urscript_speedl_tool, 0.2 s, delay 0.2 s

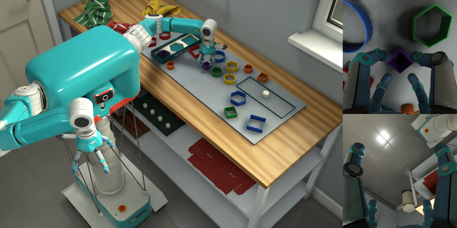R -270 1072 772, 0 100 0, 74 0 67, 126, tips 0 -73 123, 72 0 123, 0 72 123, -72 0 123. L 164 1404 1622, 0 100 0, 59 0 -80, 44, tips 0 29 123, 29 0 123, 0 -29 123, -29 0 123. Base. Camera 1459, -1 75 67, 100 2 0

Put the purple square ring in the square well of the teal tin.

speedl(in_tool([0.000, 0.000, 0.000, 0.00, 0.00, 0.00]), a=5) # right
rq_move(0) # right
set_thumb([0.000, 0.000, 0.000]) # right
set_index([0.000, 0.000, 0.000]) # right
set_middle([0.000, 0.000, 0.000]) # right
set_ring([0.000, 0.000, 0.000]) # right
speedl(in_tool([-0.001, 0.000, 0.027, 0.00, 0.00, 0.00]), a=5) # left
rq_move(181) # left
set_thumb([0.000, -0.020, 0.000]) # left
set_index([-0.017, 0.000, 0.000]) # left
set_middle([0.000, 0.017, 0.000]) # left
set_ring([0.017, 0.000, 0.000]) # left
set_base([0.000, 0.000, 0.00])
